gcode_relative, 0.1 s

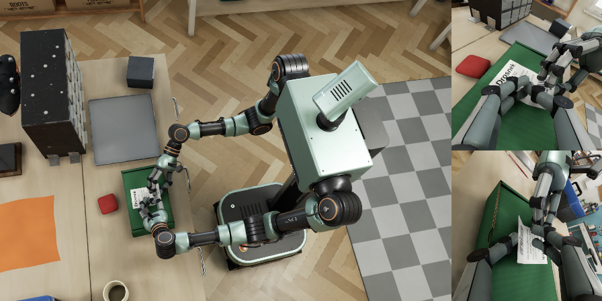R 560 -53 108, 50 74 -45, 67 -1 74, 18, tips 0 -20 146, 12 16 147, -12 15 146. L 597 -21 108, 13 -84 -53, -92 -30 25, 0, tips 0 4 145, 12 -4 146, -12 -5 146. Base. Camera 592 445 1652, -20 -36 -91, -96 24 11

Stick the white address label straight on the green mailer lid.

T1 G91 G1 X0.0 Y0.0 Z0.0 A0.0 B0.0 C0.0 S17.7
T2 G91 G1 X-0.9 Y-0.3 Z-2.8 A0.0 B0.6 C0.0 S0.1
